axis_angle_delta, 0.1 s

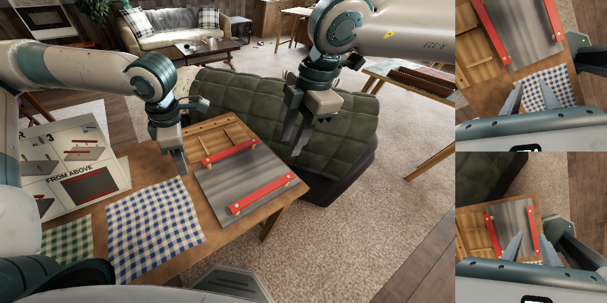R 465 -101 1069, -1 -1 -100, -94 -35 1, 46. L 410 194 991, 0 -1 -100, -91 -41 0, 45. Base. Head 9 48. Camera 133 13 1385, 66 11 -75, 16 -99 0

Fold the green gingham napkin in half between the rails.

right position: -0.6 6.9 -0.1; rotation: 0.08 -0.14 -0.99 3.0
left position: 0.1 6.2 1.4; rotation: 0.12 0.03 -0.99 3.8
base: 0.0 0.0 0.0
head: 0.1 -0.1
